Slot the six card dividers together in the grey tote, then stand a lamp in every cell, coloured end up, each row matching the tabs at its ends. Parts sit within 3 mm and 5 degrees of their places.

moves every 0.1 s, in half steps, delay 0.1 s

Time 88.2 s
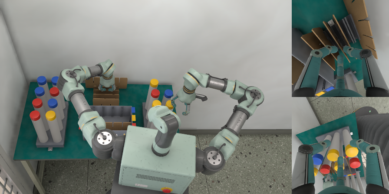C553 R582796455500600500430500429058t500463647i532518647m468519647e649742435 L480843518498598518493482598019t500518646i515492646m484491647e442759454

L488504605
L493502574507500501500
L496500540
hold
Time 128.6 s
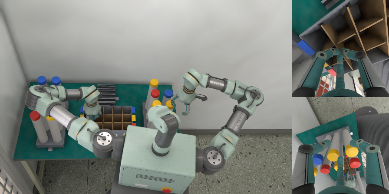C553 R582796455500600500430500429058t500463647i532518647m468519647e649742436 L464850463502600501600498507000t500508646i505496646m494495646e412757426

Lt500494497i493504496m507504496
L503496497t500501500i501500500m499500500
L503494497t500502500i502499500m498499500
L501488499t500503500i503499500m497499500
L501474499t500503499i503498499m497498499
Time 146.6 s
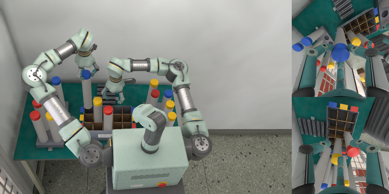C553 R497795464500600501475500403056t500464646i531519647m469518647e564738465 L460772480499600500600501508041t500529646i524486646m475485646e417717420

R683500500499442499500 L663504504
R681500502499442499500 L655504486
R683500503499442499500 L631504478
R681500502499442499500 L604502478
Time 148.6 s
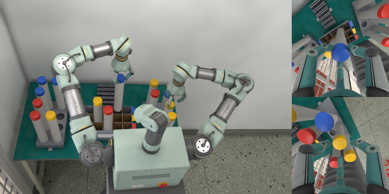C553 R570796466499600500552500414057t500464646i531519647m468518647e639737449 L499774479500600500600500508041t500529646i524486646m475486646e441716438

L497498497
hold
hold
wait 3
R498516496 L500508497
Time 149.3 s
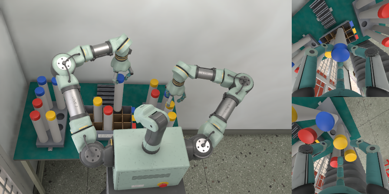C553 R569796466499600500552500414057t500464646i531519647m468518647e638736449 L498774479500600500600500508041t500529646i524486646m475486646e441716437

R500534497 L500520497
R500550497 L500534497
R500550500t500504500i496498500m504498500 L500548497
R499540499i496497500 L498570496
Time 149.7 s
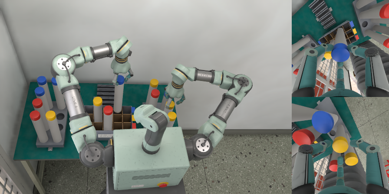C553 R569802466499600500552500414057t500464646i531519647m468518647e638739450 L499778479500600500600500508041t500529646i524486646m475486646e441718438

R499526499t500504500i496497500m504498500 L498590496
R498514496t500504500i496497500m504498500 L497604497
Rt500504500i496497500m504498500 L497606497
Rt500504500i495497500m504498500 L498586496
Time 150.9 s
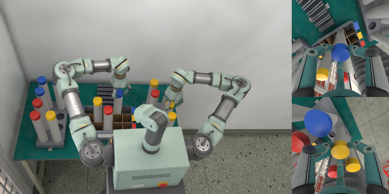C553 R569807466499600500552500414041t500471646i525514646m475514646e638743451 L499807479500600500600500508041t500529646i524486646m475486646e438735444

R499460499 Lt500484494i481512490m519514490
R499422499 Lt500495499i493504498m507505498
R500388497 Lt500501500i501500500m499500500
R498360496 L498496496t500502500i502499500m498499500
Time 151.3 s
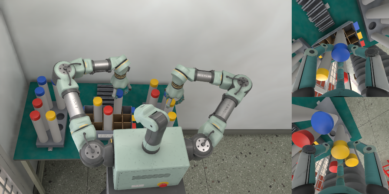C553 R570799466499600500552500414041t500471646i525514646m475514646e638740450 L499807479500600500600500508043t500530646i525486646m474486646e438735444

R493352496 L497492497t500503500i503498500m498498500
R471372493 L497480497m498498500
R443404492 L497462497
R402444492500502497500 L493444496500496500500i502499500
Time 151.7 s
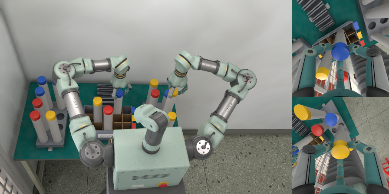C553 R567777466499600500552501414041t500471646i525514646m475514646e636727447 L499805479500600500600500508049t500533647i528484647m472484647e438735444

R367472493500506497500 L484434494500490500500t500503500i504498500m497498500
R343492495500510500500 L457446488500476500500
R331498496500516500500 L428468478500460500500
R328500496501518501500 L394486472500440500500t500501500
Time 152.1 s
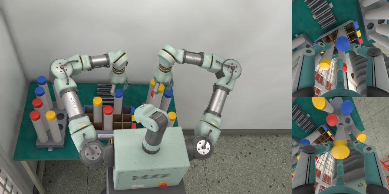C553 R546772466500600500549500413041t500471646i525514646m475514646e618720455 L495796478500600500599500516056t500536647i531482647m469482647e437729441

R331500496501520501500 L371496464500424500500
R345500495501516501500 L355498461500414500500
R362502494501512501500i475484486 L350498457500410500500
R381502492501508501500 L350498457500408500500
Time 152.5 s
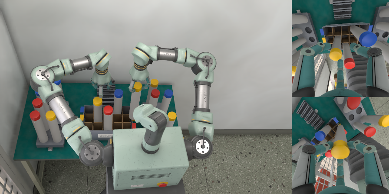C553 R518772466500600500539500408041t500471646i525514646m475514646e591720461 L473795473500600500583500556057t500536647i532482647m468482647e421730430

R393502493 L352498458500408500500
R402502492 L352498458499408501500
R405502492 L351498460499410501500
R413502492 L351498460499410501500
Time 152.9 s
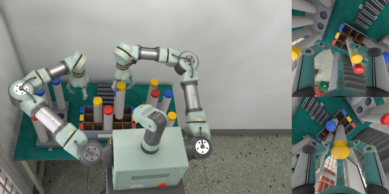C553 R499773465500600500537500407041t500471646i525514646m475514646e571720460 L447795466501600500542500591057t500536647i532482647m468482647e404734413

R424502491 L351498460499410501500
R447500493 L351498460500410503500
R468498493 L353498459500410503500
L363498460500416503500
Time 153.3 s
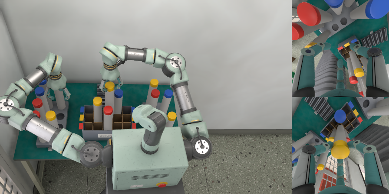C553 R486774464500600500537500407041t500471646i525514646m475514646e557720457 L421795460500600500490500600057t500536647i532482647m468482647e394738397

L376498464500424500500
R503498500 L402498471500438500500
R503498500 L425498478499454501500
L454496485499470501500
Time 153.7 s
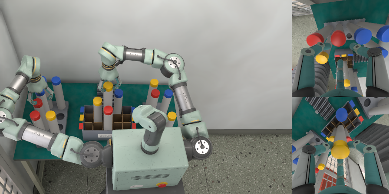C553 R485774464500600500537500407041t500471646i525514646m475514646e555720456 L400796455501600500449500586057t500536647i532482647m468482647e390743386

L475496491500484503500
L491496495
hold
L500496497500500500500
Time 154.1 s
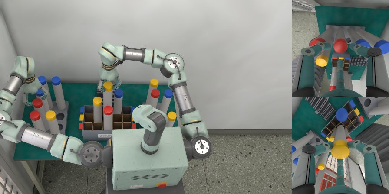C553 R485774464500600500537500407041t500471646i525514646m475514646e555721456 L395796454500600500441500581057t500536647i532482647m468482647e389743383

L503496497
R503496497
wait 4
R508496497 L506496500
L507496498
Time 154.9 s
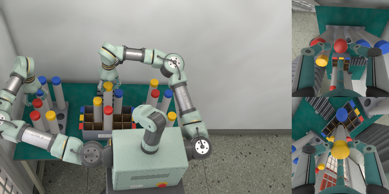C553 R485774464500600500537500407041t500471646i525514646m475514646e555721456 L395796454500600500441500581057t500536647i532482647m468482647e389743383

hold
hold
hold
R503498497
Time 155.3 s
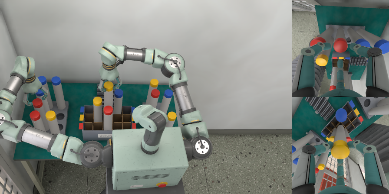C553 R486774464500600500537500407041t500471646i525514646m475514646e556720456 L396796454500600500441500581057t500536647i532482647m468482647e389743384

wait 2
R503508497 L504516498e500502503
R503520497 L503534500e500506506
R503534497 L503550497
R503548497 L501552499t500496500i496502500m504502500
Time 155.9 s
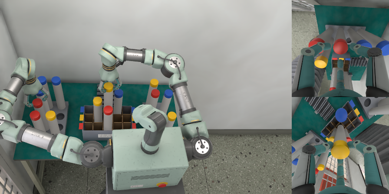C553 R485776464500600501537500407041t500471646i525514646m475514646e556721457 L396799454500600500441500581057t500536647i532482647m468482647e389744383

R503566497 L503542497t500495500m504503500
R503584497 L504526498t500495500i496502500m504503500
R504602498 L504512498t500495500i496502500m504503500
R503610497 Lt500495500i496502500m505502500
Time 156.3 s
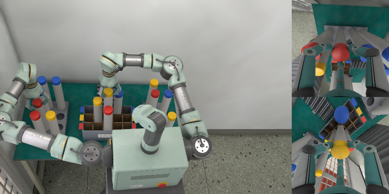C553 R485788464500600501537500407041t500471646i525514646m475514646e556728459 L396806454500600500441500581047t500531647i528484647m472484647e389746383

R503594497 Lt500495500i496502500m505502500
R503568497 Lt500496499i494503498m506503498
R503540497 Lt500488495i484510493m516510493
R503524497 L501496496t500480491i474515486m525515486
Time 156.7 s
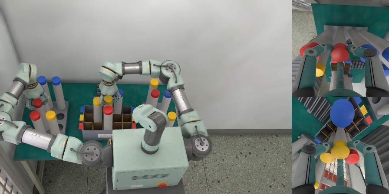C553 R485804464500600500537500407041t500471646i525514646m475514646e556739462 L396807454500600500441500581043t500529647i526485647m474485647e389747383

R503514497 L503480497t500479490i473515485m527516485
R503510497 L503454497i473515486
L504410498t500480491
R504500498 L504372498
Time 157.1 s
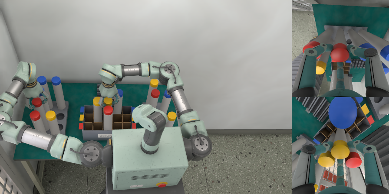C553 R485807464500600500537500407041t500471646i525514646m475514646e556741463 L396803454500600500441500581041t500527646i525485646m475485646e389746383

L507348498
Rt500516494i481487491m519489491 L517346499
Rt500505499i493495498m507496498 L545378500
R501498499t500499500i501500500m499500500 L582416501500494500500
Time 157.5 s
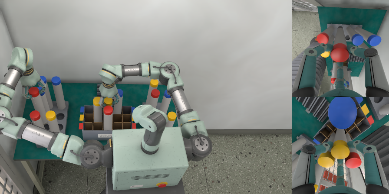C553 R485807464500600501537501407041t500471646i525514646m475514646e556742463 L397779454500600500441500581041t500527646i525485646m475485646e391737385

Rt500498500i501501500m498501500 L625458499499478501500e517470532
R503494497t500497500i502502500m497501500 L654482493499456501500e515486537
R503482497m498501500 L669496483500436500500e515498549
R503466497 L670498476500422500500
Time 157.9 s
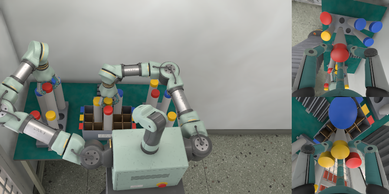C553 R485807464500600500537500407047t500468646i527516647m473515646e556742463 L417772454499600500429499571041t500527646i525485646m475485646e393731389

R506446500500502500500 L667500473501414499500
R511434502500504500500i501500500 L666500472500412497500
R535440515499514501500t500498500i503502500m497502500 L663502477500426497500
R563460535499524501500t500497500e557488514 L658504486500446497500
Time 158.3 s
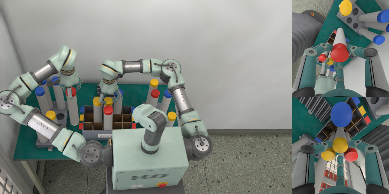C553 R486798464500600500535500406049t500467646i528516647m472516646e557737462 L445772450499600500404499530041t500527646i525485646m475485646e397731400

R598482556500538500500i503502500m497502500 L641506495500468497500
R623496573500548500500t500498500 L620506501
R639498582500554500500 L587504503
R645500585500558500500 L555502499
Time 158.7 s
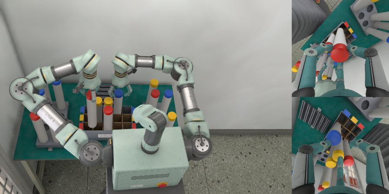C553 R502795474500600500514500401056t500464646i532518647m469518646e570735465 L468774449499600500401499511041t500527646i525485646m475485646e407731416

R647498584500558500500 L528500499
R646500583500558500500
R642498582500556500500
R636500579499554499500
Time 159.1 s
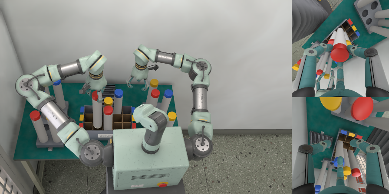C553 R526795489499600500480500402057t500463646i532518647m468518646e592736466 L472774449500600500401500511041t500527646i525485646m475485646e411731421

R615500566499544499500
R589500551501534499500
R560498532501522499500
R536498519501514499500
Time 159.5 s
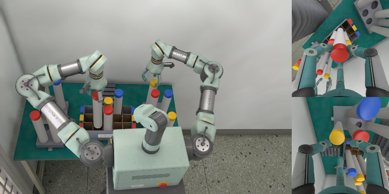C553 R545796500499600500456500410057t500463646i532518647m468518646e606737464 L473774449500600500401500511041t500527646i525485646m475485646e411731421

R517496508
hold
R504496498500502500500
R503498497
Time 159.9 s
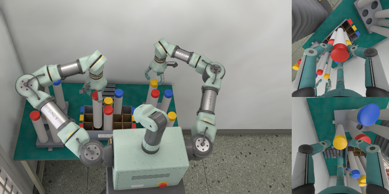C553 R548796502500600500452500412057t500463646i532518647m468518646e608737464 L473774449500600500401500511041t500527646i525485646m475485646e411731421

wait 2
Li473514486
hold
R499498499 L501498496
hold
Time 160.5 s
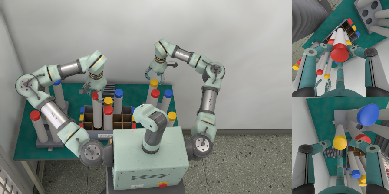C553 R548796502500600500452500412057t500463646i532518647m468518646e608737464 L473774449500600500401500511041t500527646i525485646m475485646e411731421

hold
hold
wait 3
R501516496 L501508499
R501534496 L501520499
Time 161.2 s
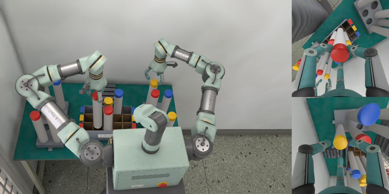C553 R548796502500600500452500412057t500463646i532518647m468518646e608737464 L473774449500600500401500511041t500527646i525485646m475485646e410732421

R503548497 L501534499
R501550499t500503500i496498500m503498500 L501546499
R501540499t500504500i496497500m504498500 L501568499
R503526497t500504500i496497500 L500588497500498500500
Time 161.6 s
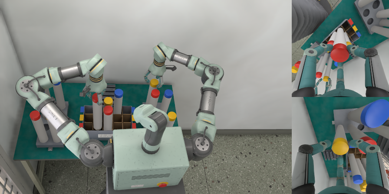C553 R548804502500600500452500412054t500465646i530518647m470517646e608741465 L473781449500600500401500511041t500527646i525485646m475485646e410735422

R503512497t500504500i496497500m504498500 L501604496
Rt500504500i495498500m504498500 L501606496
Rt500504500i495498500 L501588496
Rt500501500i498499499m501500500 L503562497
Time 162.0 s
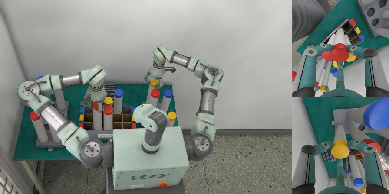C553 R548806502500600500452500412045t500469646i526515647m473515646e609744465 L472798449500600500401500510041t500527646i525485646m475485646e408745423

Rt500508497i489493495m511494496 L503538497
Rt500516494i479488490m521488491 L503524497
R501484499t500521491i473485486m527484486 L501514499
R500462497m526485486 L501508499
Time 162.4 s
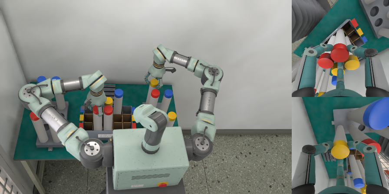C553 R548807502500600500452500412042t500471646i525514646m475515646e609744465 L473806449500600500401500510041t500527646i525485646m475485646e408751423

R500422497
R501386496
R501358496 L501498496
R497350494 Lt500485494i479511490m521512490
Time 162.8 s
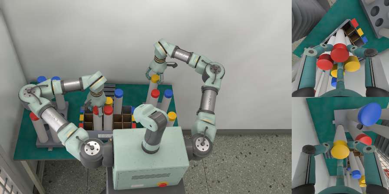C553 R548794502500600500452500412041t500471646i525514646m475514646e608737464 L472807449500600500401500510041t500527646i525485646m475485646e408752423

R476370494 Lt500495499i492504498m507504498
R449404491 Lt500501500i501500500m499500500
R421446480500508500500 L501496499t500502500i502499500m498499500
R405474462500520500500 L500492500t500503500i503498500m498499500
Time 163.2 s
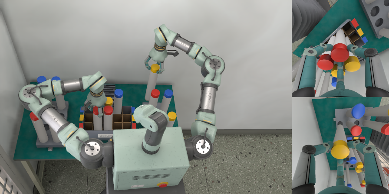C553 R543774501500600500452500412041t500471646i525514646m475514646e602724461 L473807449500600500401500510044t500529646i527484646m473485647e408752423

R408492428500540500500 L501478499t500503500m498498500
R423498401500560500500e465514509 L501458499500502500500i502499500
R435500374500576500500 L496440499501506501500m499499500
R441500366500584500500 L485430502501512501500t500503500i502499500m497499500
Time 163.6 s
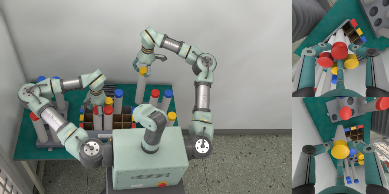C553 R528772490500600500432500427041t500471646i525514646m475514646e593722462 L472803449500600500401500511050t500532646i529483646m471483647e408751423

R445500373500580500500 L457446509500530500500t500504500i502499500
R442500391500570500500 L423470520500550500500m498499500
R428502422499550501500 L391490531500572500500t500502500
R410504451499530501500 L370496536500586500500i501500500
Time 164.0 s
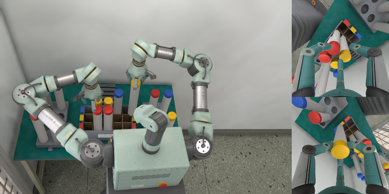C553 R518772470500600501407501463041t500471646i525514646m475514646e587725463 L464795452500600500405500530056t500536646i531482646m469482647e405744418

R408506474499514501500 L359498540500594500500
R420504484 L355498539501598501500
R446502491 L356498540501598501500
R470500494 L356498540501600501500
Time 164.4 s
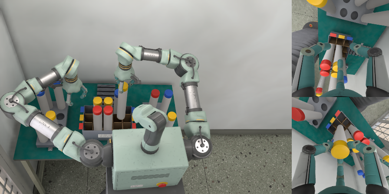C553 R502774465500600500404500472041t500471646i525514646m475514646e573726463 L440795459501600500433501574057t500536646i532482646m469482647e397742405

R489498498 L356498540500600503500
L356498540500600503500
L360498538503596503500
L370498536503590503500
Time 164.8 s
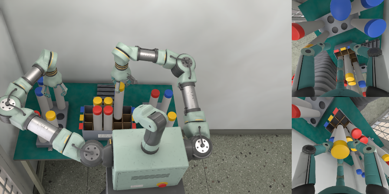C553 R499774465500600500404500472041t500471646i525514646m475514646e569726462 L415796466501600499484501599057t500536646i532482646m469482647e395741399

L393498530501574501500
L419496521501558501500
Rm526487486 L450494514501538501500
L472496507501522501500
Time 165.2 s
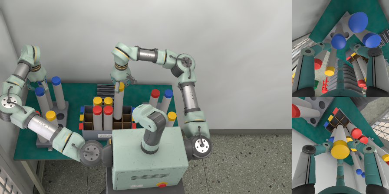C553 R499774465500600500404500472041t500471646i525514646m475514646e569726462 L397796472501600500525500597057t500536646i532482646m469482647e395740401

hold
L497496500500504503500
hold
hold
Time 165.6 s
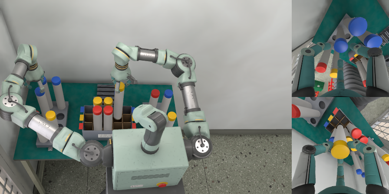C553 R499774465500600500404500472041t500471646i525514646m475515646e569726462 L394796473500600500532500595057t500536646i532482646m469482647e396740401

hold
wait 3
L506496497
hold
hold
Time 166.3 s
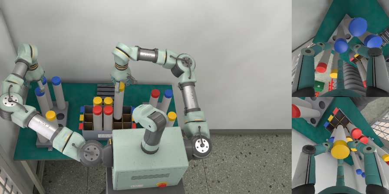C553 R499774465500600500404500472041t500471646i525514646m475515646e569726462 L394796473500600500532500595057t500536646i532482646m469482647e396739402

R506498497
hold
hold
R503496497
hold
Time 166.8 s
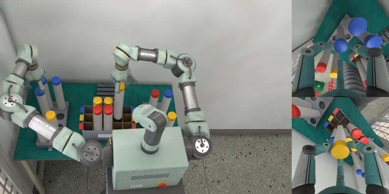C553 R500774465500600500404500472041t500471646i525514646m475515646e570726462 L394796473500600500532500595057t500536646i532482646m469482647e396739402

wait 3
R503508497 L504514498
R504520496 L504534498
R504536496 L504548498
R503548497 L504550498t500496500i497502500m504502500
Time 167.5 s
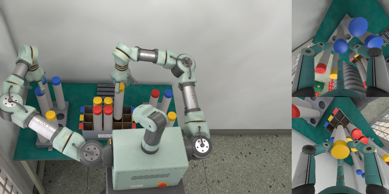C553 R500775465500600500404500472041t500471646i525514646m475515646e570727463 L395798473500600500532500595057t500536646i532482646m469482647e396740402

R503568497 L504540498t500495500i496502500e502512507
R503586497 L503526497i496502500m504503500e502508507
R503602497 L503512497t500495500i496502500m504503500
R503608497 Lt500495500i496502500m504503500
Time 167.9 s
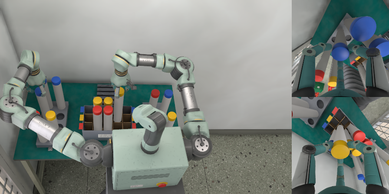C553 R499786465500600500404500472041t500471646i525514646m475515646e570735465 L395806473500600500532500595049t500532646i528484646m472484647e395743402

R503590497 Li496502500m502501500
R501564499 Lt500497499i496503499m505503498
R501538499 Lt500489496i485509494m516509493
R501524499 L503496497t500481492i476514488m525515487
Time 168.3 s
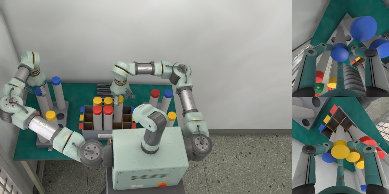C553 R500803465500600500404500472041t500471646i525514646m475515646e570746467 L395806473500600500532500595044t500529647i526484647m474485647e395744402

R503514497 L503482497t500478491i473515486m527516486
R503508497 L503458497t500479491i474515486
Ri473487486m526486486 L504416498
L506376497
